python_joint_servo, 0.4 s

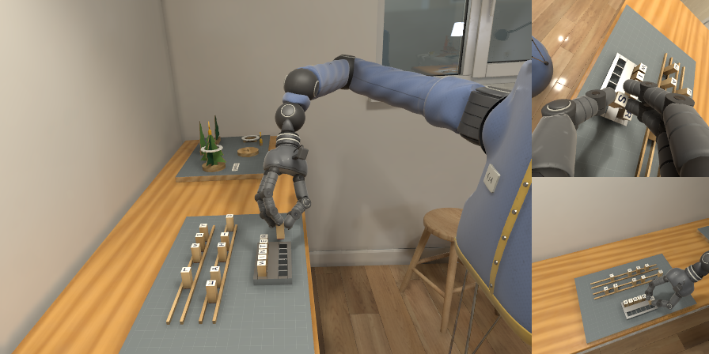R joints 104 62 -93 134 -50 14 145, 588 -99 115, 11 65 -75, 87 30 39, 10, tips 0 -18 176, 15 13 177, -15 16 178. Torso joints 490. Base. Camera 559 709 543, 7 -93 -37, -100 -5 -6
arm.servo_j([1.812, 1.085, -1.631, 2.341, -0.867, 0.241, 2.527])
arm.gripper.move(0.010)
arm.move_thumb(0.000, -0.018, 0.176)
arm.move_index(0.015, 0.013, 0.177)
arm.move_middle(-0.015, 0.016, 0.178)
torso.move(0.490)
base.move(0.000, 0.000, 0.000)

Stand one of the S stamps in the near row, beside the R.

arm.servo_j([1.781, 1.102, -1.642, 2.349, -0.863, 0.219, 2.495])
arm.gripper.move(0.000)
arm.move_thumb(0.000, -0.016, 0.175)
arm.move_middle(-0.015, 0.013, 0.177)
